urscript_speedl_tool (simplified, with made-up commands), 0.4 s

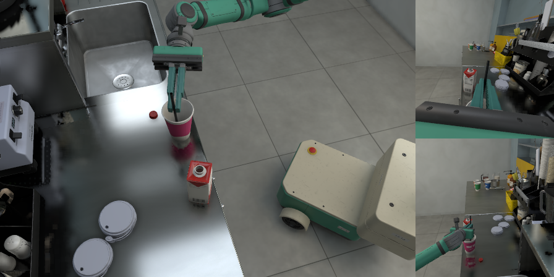R -83 616 531, -4 26 -97, -100 0 4, 7. Camera 788, 0 82 57, 100 0 0

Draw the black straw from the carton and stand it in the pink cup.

speedl(in_tool([-0.001, 0.000, 0.000, 0.00, 0.00, 0.00]), a=5)
rq_move(171)
